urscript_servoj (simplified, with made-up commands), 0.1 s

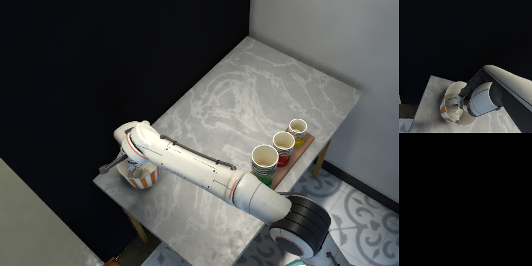R joints -9 27 71 -37 59 22, 795 68 124, 1 1 -100, 94 -34 1, 0, tips 21 53 177, 34 72 179, 9 72 178, -14 61 80, -31 59 73. Torso joints 179. Base. Camera 179 341 1152, 42 -38 -82, -74 -66 -7
servoj([-0.1515, 0.4665, 1.2352, -0.6525, 1.0299, 0.3869])
rq_move(255)
set_thumb([0.021, 0.053, 0.177])
set_index([0.034, 0.072, 0.179])
set_middle([0.009, 0.072, 0.178])
set_ring([-0.014, 0.061, 0.080])
set_little([-0.031, 0.059, 0.073])
set_torso([0.179])
set_base([0.000, 0.000, 0.0000])

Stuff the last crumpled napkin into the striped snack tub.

servoj([-0.1508, 0.4715, 1.3038, -0.6521, 0.9462, 0.4489])
rq_move(237)
set_thumb([0.022, 0.046, 0.176])
set_index([0.034, 0.086, 0.179])
set_middle([0.009, 0.086, 0.177])
set_ring([-0.014, 0.057, 0.091])
set_little([-0.029, 0.055, 0.081])
set_base([0.000, 0.000, -0.0001])
